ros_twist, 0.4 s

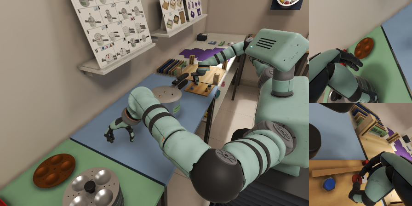R 550 -452 41, 0 1 -100, 60 -80 -1, 8, tips 15 24 90, 15 53 92, 5 37 55. L 542 384 218, 0 1 -100, -91 -41 0, 59, tips 12 -4 104, 18 -75 105, 3 -76 105. Base. Camera 180 709 685, 45 -70 -56, -86 -51 -5

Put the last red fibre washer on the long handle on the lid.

right_twist: {linear: {x: 0.000, y: -0.001, z: 0.010}, angular: {x: 0.00, y: 0.00, z: 0.00}}
right_gripper: {position: 0.000}
right_thumb: {thumb_x: 0.000, thumb_y: 0.000, thumb_z: 0.000}
right_index: {index_x: 0.000, index_y: 0.000, index_z: 0.000}
right_middle: {middle_x: 0.000, middle_y: 0.000, middle_z: 0.000}
left_twist: {linear: {x: 0.000, y: 0.000, z: 0.000}, angular: {x: 0.00, y: 0.00, z: 0.00}}
left_gripper: {position: 0.059}
left_thumb: {thumb_x: 0.000, thumb_y: 0.000, thumb_z: 0.000}
left_index: {index_x: 0.000, index_y: 0.000, index_z: 0.000}
left_middle: {middle_x: 0.000, middle_y: 0.000, middle_z: 0.000}
cmd_vel: {linear: {x: 0.000, y: 0.000}, angular: {z: 0.000}}
